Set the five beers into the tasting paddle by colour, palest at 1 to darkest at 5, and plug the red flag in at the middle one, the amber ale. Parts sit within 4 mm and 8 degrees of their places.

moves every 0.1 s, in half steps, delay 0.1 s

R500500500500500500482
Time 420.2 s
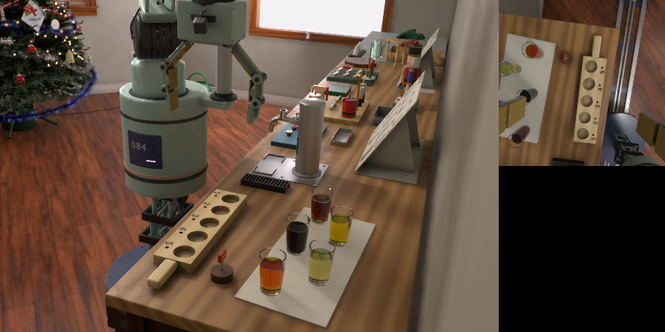C524 R483588515500600500407500537176e454425598

R508506497
R521514489500500500464
R539528476500502500500
R556542468500502500468
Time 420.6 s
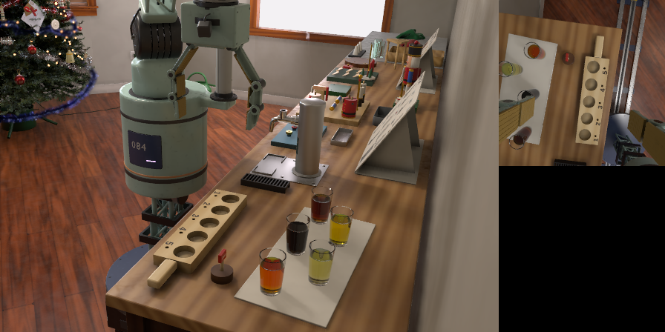C524 R486590513500600500407500537148e455426596

R567550461500502500500
R573554458498502498477
R575554457498502498500
R577554457498502498473
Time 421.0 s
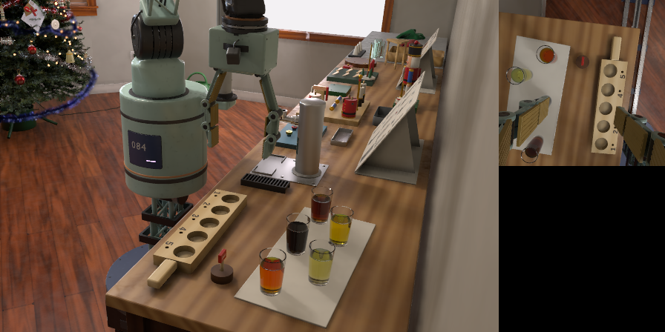C524 R501601505499600501408499539107e465434584

R577556455
R575556457497502496484
R575554457
R575554455495502497500
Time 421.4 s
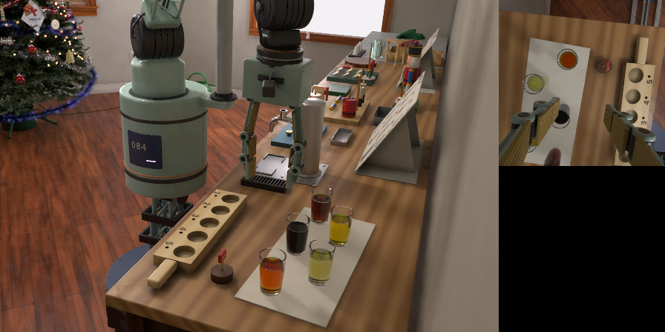C524 R518613495498600502409498541080e478446571

R575556455
R577558457497502496500
R571556460
R566554463495502497500
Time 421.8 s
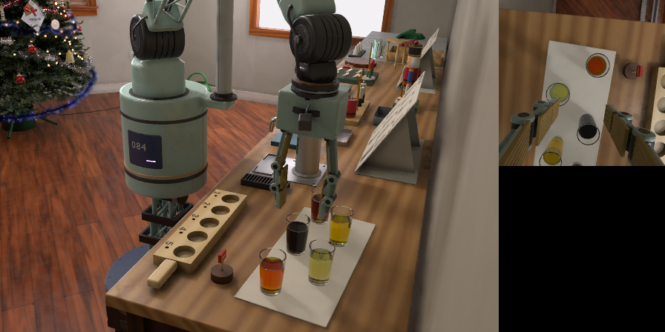C524 R534625486498600502409498542080e490459560

R552544469
R534534479
R515520490
hold
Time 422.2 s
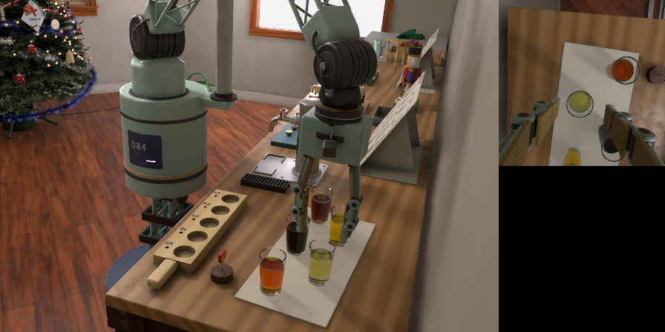C524 R544634480498600501410498543080e499471554

R500500500
hold
hold
R500510500
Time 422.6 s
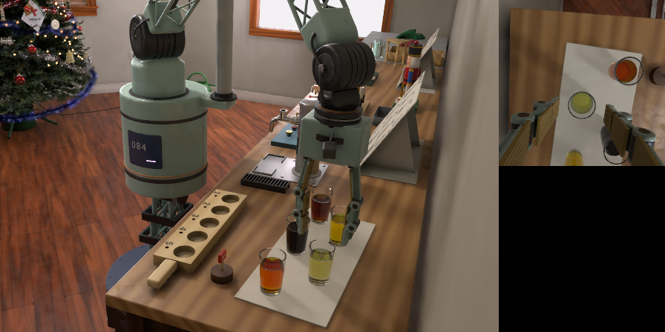C524 R544635480500600500410500543080e499471554

R500526500500502500490
R500548500
R500564500
R500562500
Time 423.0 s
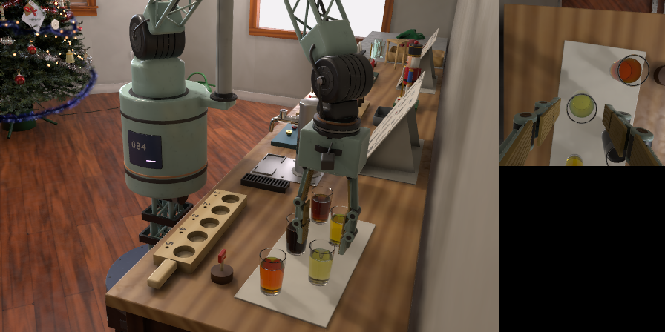C524 R544642480499600500410499543071e500474552

R500548500
R500526500
hold
hold
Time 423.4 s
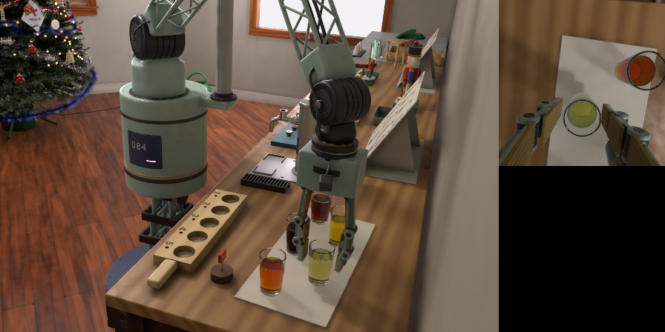C524 R544651480499600500410499543070e502480548

R500500500500500498476
hold
hold
hold
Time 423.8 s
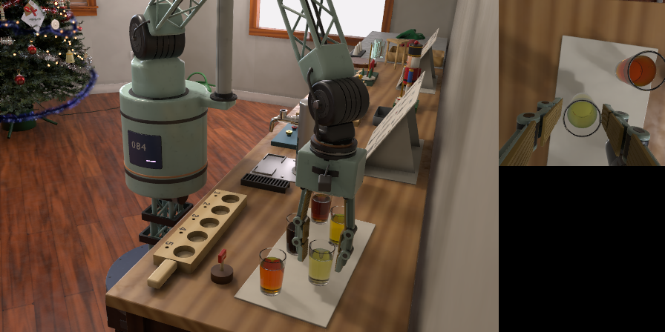C524 R544651480500600500410500543066e502480548

hold
hold
hold
R500498500500500500493
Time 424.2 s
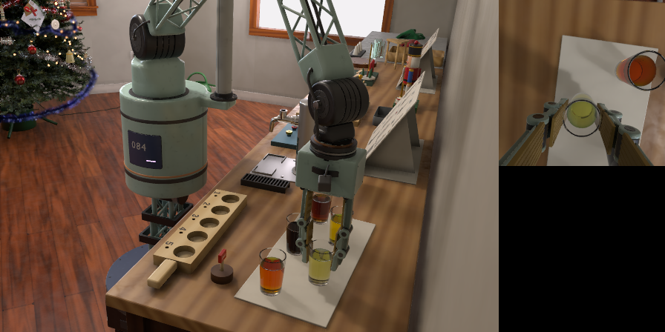C524 R544651480500600500410500543051e502480548

hold
hold
hold
R500500500500500500504
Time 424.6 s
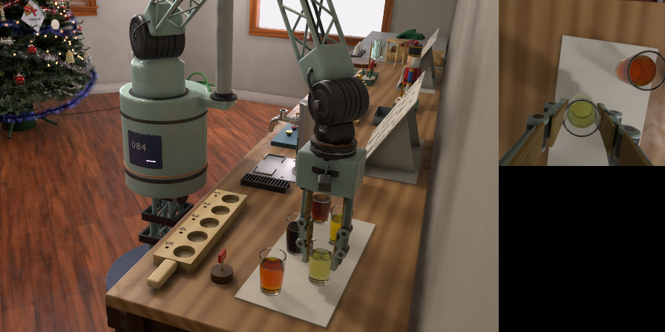C524 R544651480500600500410500543051e502480548

hold
hold
R500480502
R498458502500498500500
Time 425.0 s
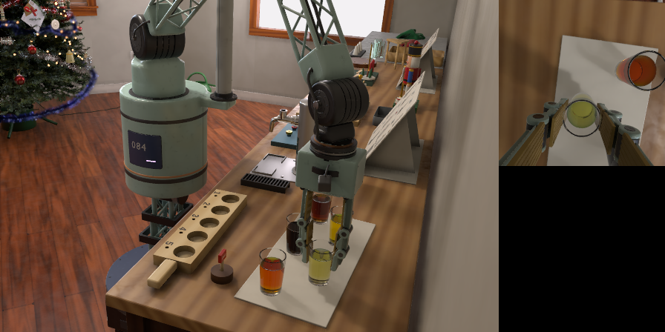C524 R544651480500600500410500543051e502480547

R497430505
R495412509500498502500
R487402522
R479404535502498502500
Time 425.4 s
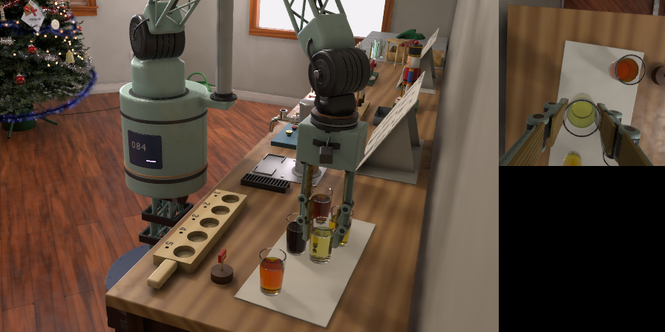C524 R543635481500600499409500542051e499471553

R467420553502498500500
R457442570
R449470584502498502500
R445492588
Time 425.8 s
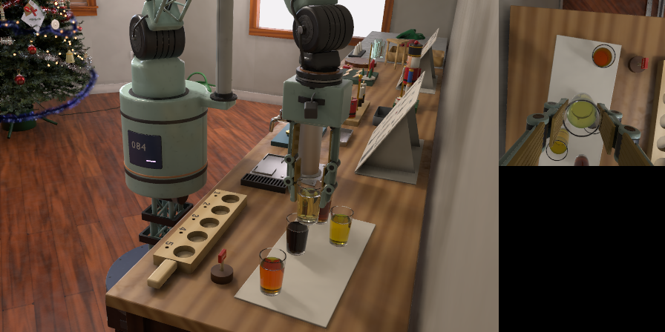C524 R535620494501600498409502541051e491455566

R446508590505498503500
R446516590
R446522590505498503500
R444522590504496501500
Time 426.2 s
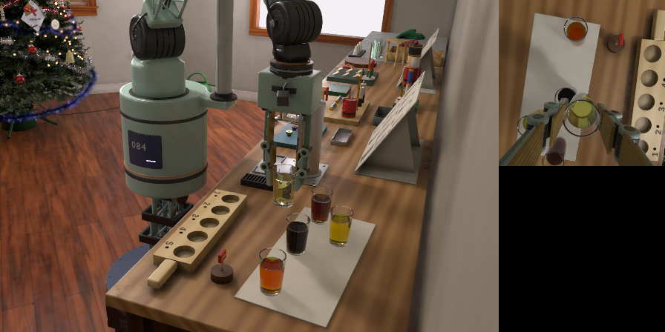C524 R523622514501600498408501540051e485445576

R444520590
R445520588
R445522588505498503500
R445522588
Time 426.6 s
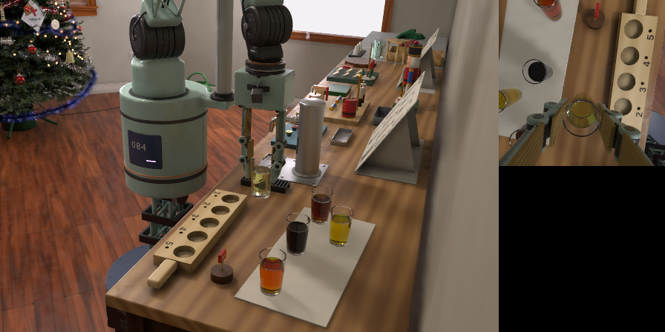C524 R511627534501600498408502538051e481439582

R446524590
R447530588504498501500
R452536579
R457540568505498503500
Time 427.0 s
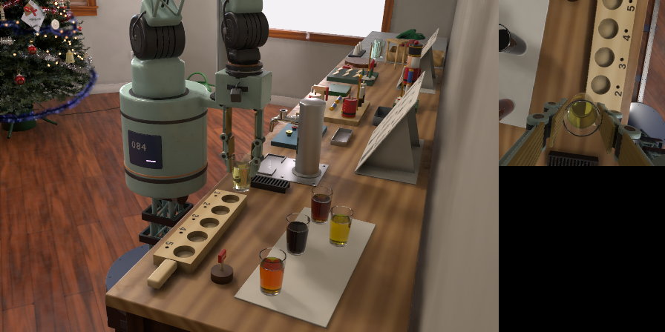C524 R500633553501600498407502537051e479437586

R472538544
R487532522
R495518509
hold
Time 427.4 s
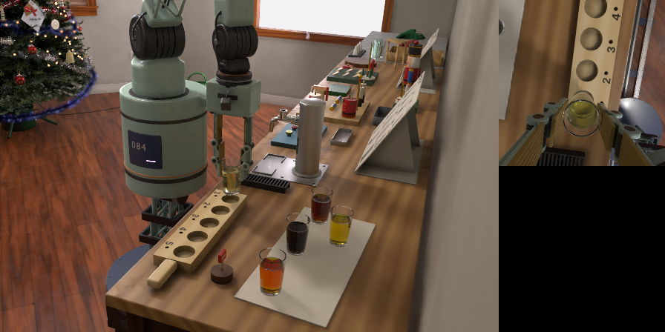C524 R494641562500600500407500536051e482440582

R500498500500498500500
hold
hold
hold
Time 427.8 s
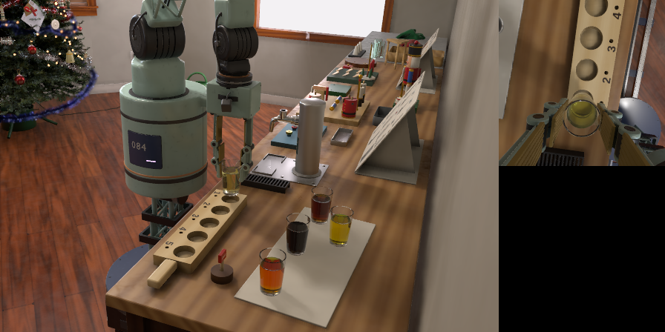C524 R494641562500600500406500535051e482441581

hold
R498510500
R498522498
R500528498
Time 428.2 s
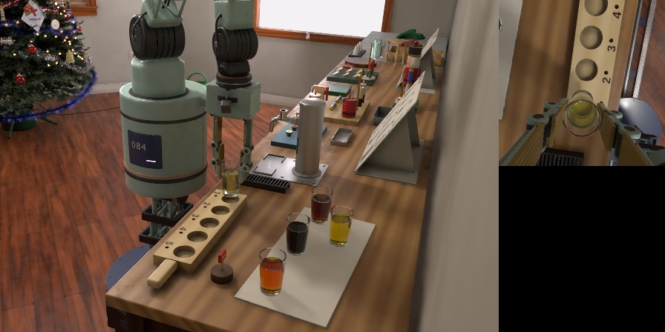C524 R494643562500600500406500535051e483442580

R500526500
R500524500
R500520500
R500510500
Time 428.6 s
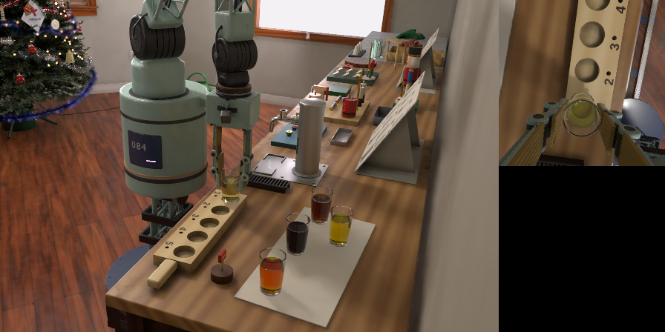C524 R494649561500600500406500535051e486447574

hold
hold
R500500500
R500502500500500500528
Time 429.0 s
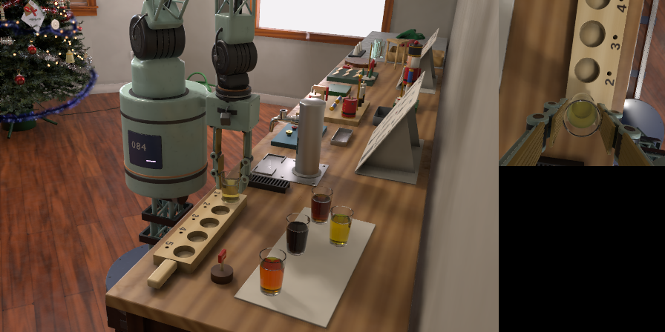C524 R494650561500600500406500535051e487448573

hold
hold
hold
hold
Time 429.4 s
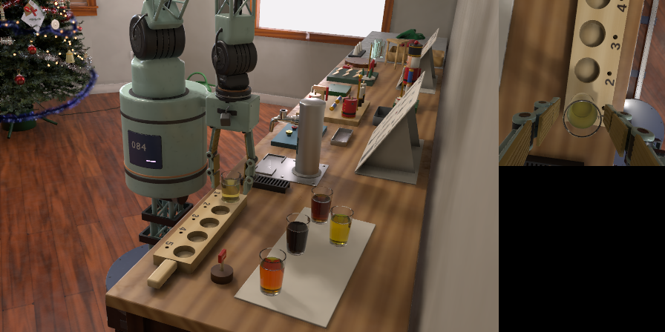C524 R494650561500600500406500535080e487448573

hold
R500496500
R500482500
R500464500
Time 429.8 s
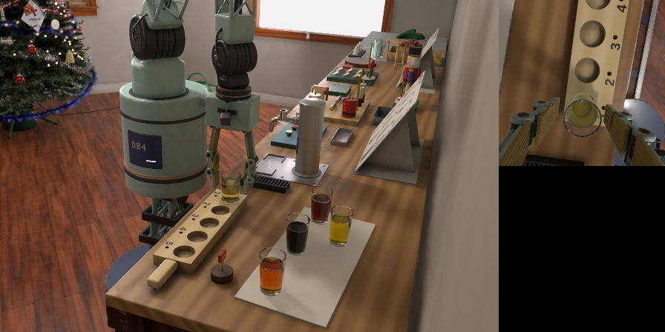C524 R494649561500600500406500535080e487448573

R502438500
R506420497500502500500
R513412492
R524418485500502500500
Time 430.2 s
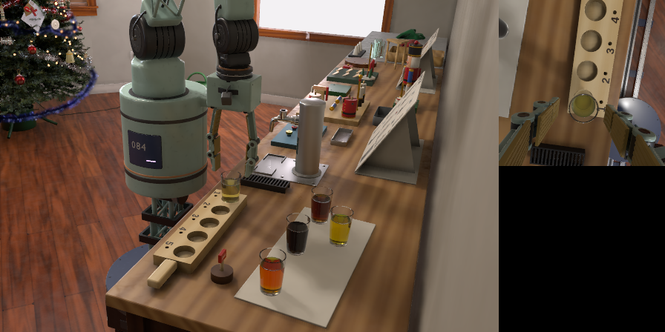C524 R495635561500600499407500536080e480438585

R539444475502502500500
R552472467502502500500
R569500456502502500500
R578512451500504500500
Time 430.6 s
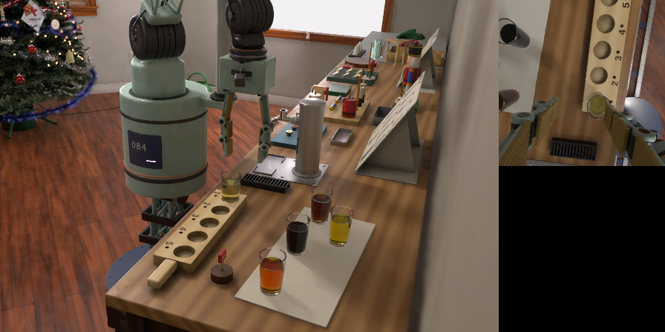C524 R504624555500600500407500537080e476431595

R585518446
R587518446500502498500
R585518446
R587520446497502496500
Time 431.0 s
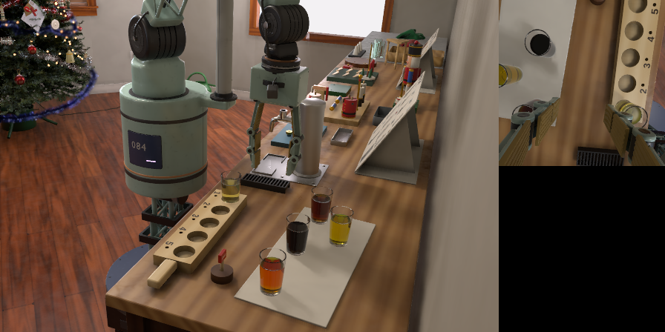C524 R523627543498600501408498539080e488439588

R587520446
R585520446497502496500
R585520444497502496500
R585518446497502496500
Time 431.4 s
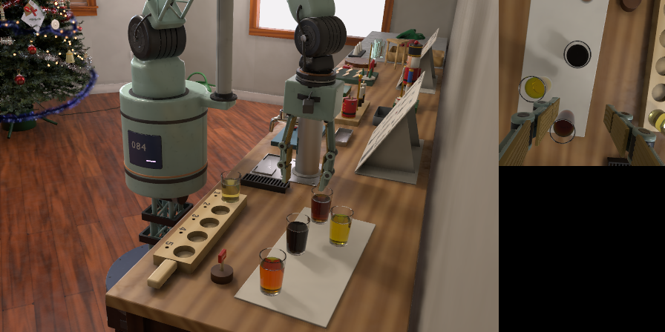C524 R542632531498600501409498541080e499448582

R582518448497502496500
R574518454497502496500
R554512464497502494500
R535508477
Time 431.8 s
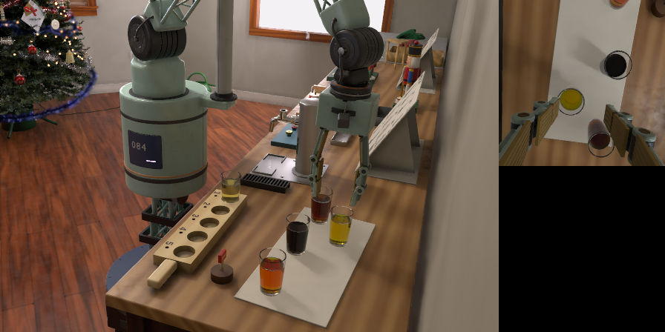C524 R559635521498600502409497542080e509458575

R517504490
hold
R498500500498502498500
hold
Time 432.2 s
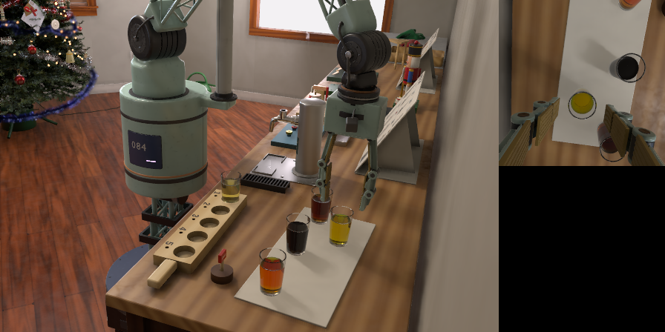C524 R562636519500600501410499543080e511461574

hold
R500518500
R500536500500500500490
R500554500
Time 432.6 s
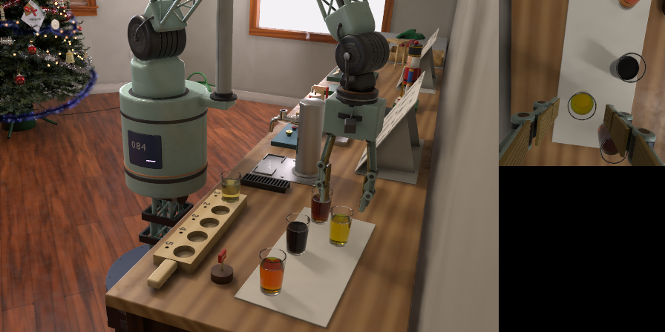C524 R562638519500600500410500543080e511461574

R500560500
R500554500
R500540500
R498518500
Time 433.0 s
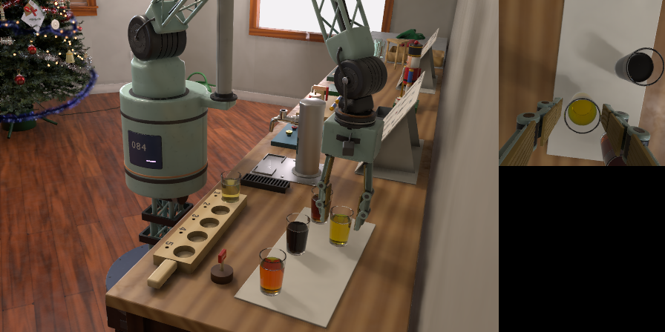C524 R562650519499600501410499543070e516468569

hold
hold
R500498500498500500476
hold
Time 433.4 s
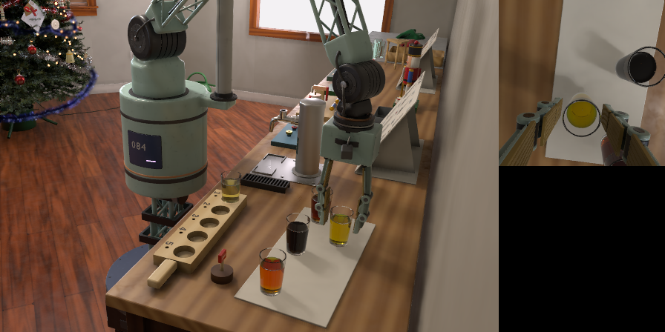C524 R561652519500600500410500543070e517470568

hold
hold
hold
hold
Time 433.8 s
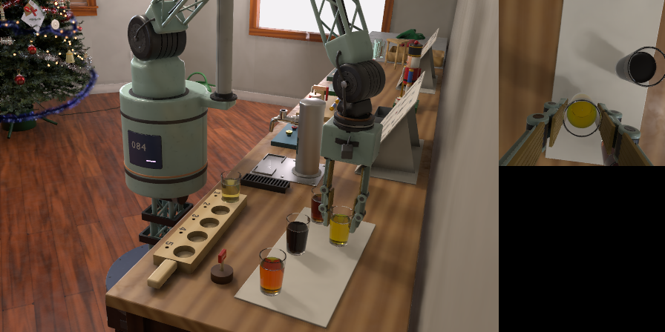C524 R561652519500600500410500544051e517470568

hold
R500498500500498500493
R500498500500498500504
hold
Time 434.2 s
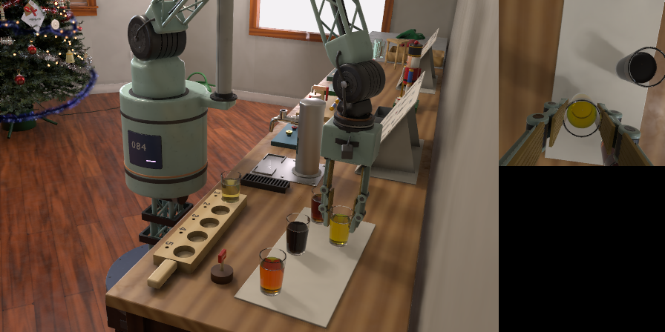C524 R561652519500600500410500543051e517470568

hold
hold
hold
hold
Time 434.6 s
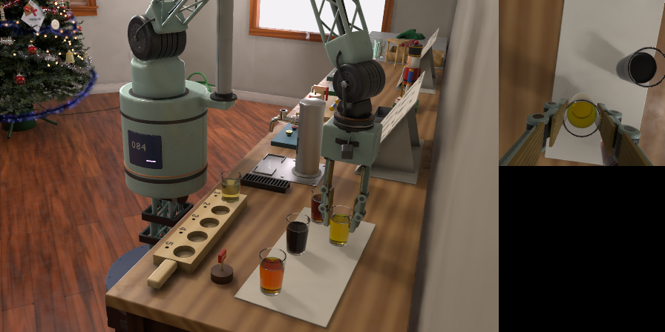C524 R561652519500600500410500543051e517470568

R500484500
R494468503
R473458510502498500500
R448462519
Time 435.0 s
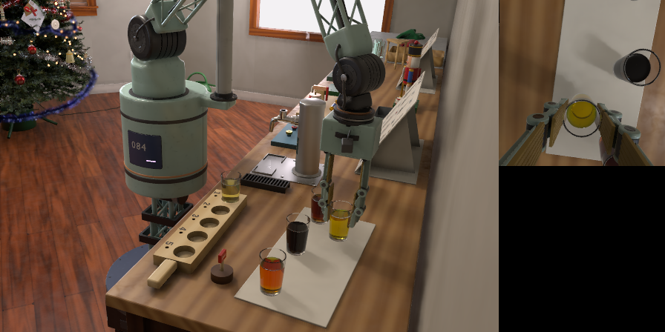C524 R560647519500600499409500542051e515467570

R423468527500498500500
R410476533500498500500
R404486535502498502500
R402492536505498503500
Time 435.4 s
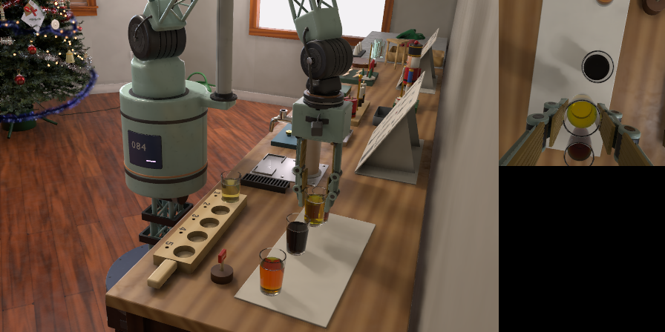C524 R543641525502600498409503541051e505457574

R402494534503496504500
R402496536
R402496536503498506500
R402496536503498506500
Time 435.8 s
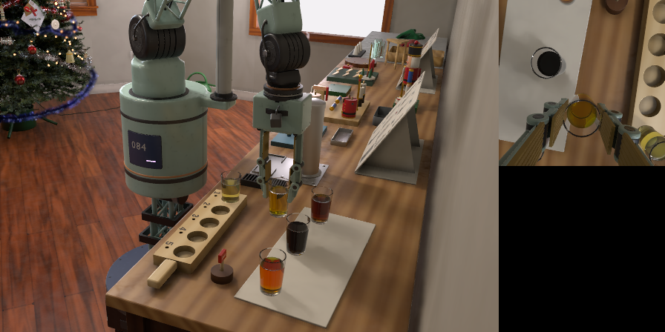C524 R521640533502600499408502539051e493449575

R402496536503498504500
R402498536503498504500
R408500533503496504500
R417504529
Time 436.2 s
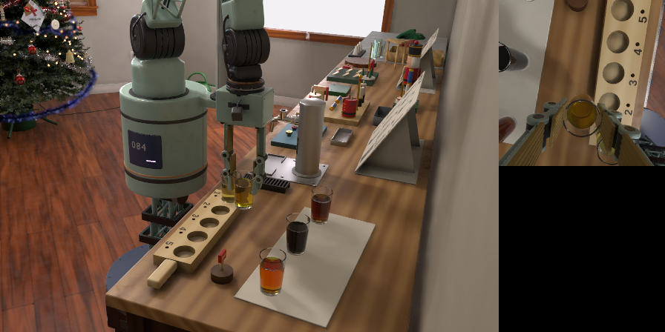C524 R500639541502600499407502537051e481444575

R438508523
R462510515
R483506506
R496502501501498504500
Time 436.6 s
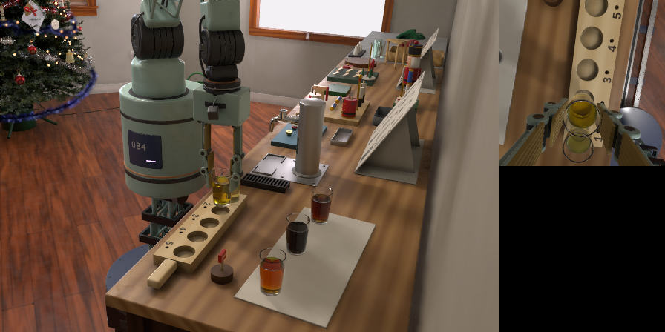C524 R488641545501600500407501536051e474442574

hold
R502500500500500500500
hold
hold
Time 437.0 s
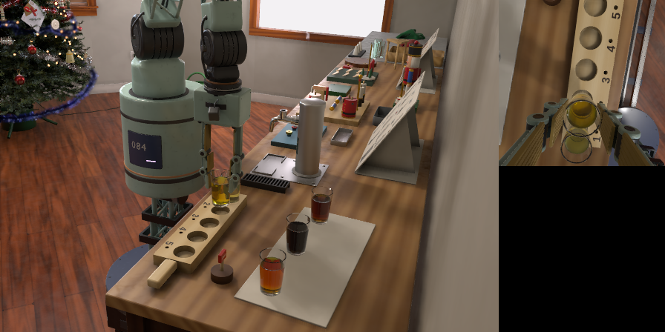C524 R488641545500600500406500535051e475443573

hold
hold
R500510498
R500522498
